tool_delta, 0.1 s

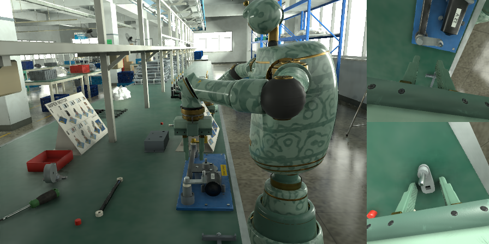R 152 488 1885, -2 100 -1, 85 1 -52, 46. L 20 320 832, 0 100 2, 100 0 -9, 33. Base. Camera 500, -1 25 97, 100 4 0

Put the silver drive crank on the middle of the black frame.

R500500501500500500460 L500500500 B500500500
